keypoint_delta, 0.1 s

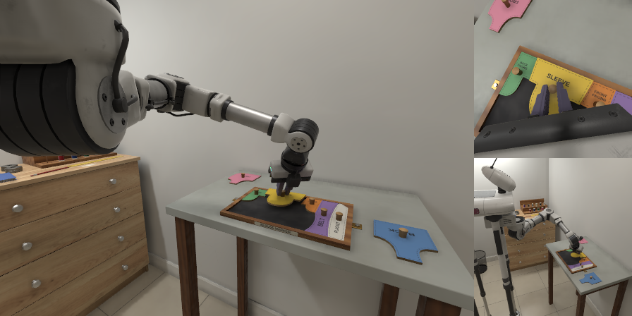R 142 242 626, -6 84 55, 99 0 11, 16. Base. Camera 282, 0 21 98, 100 1 0

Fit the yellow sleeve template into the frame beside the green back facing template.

R500504499516501502485501499 B500500500
